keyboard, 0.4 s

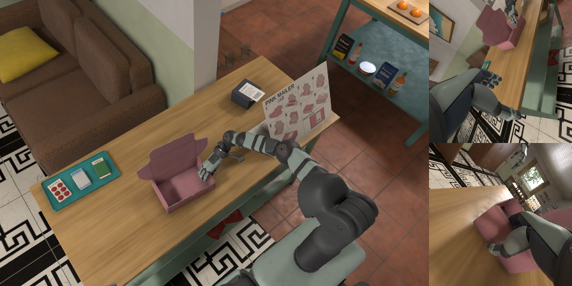R 32 1268 663, -17 97 -15, -70 -23 -68, 32, tips 13 17 104, 18 62 105, 3 62 105, -10 62 102. L -253 1125 137, 0 100 7, 4 7 -100, 74, tips 13 4 104, 18 -83 106, 3 -83 105, -11 -83 102. Base. Camera 2120, 4 83 55, 100 -5 0

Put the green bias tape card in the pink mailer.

R> d6 r55 s5 i1 e8 l1 z11 thumb 0 -3 0 index 0 3 0 middle 0 3 0 ring 0 3 0
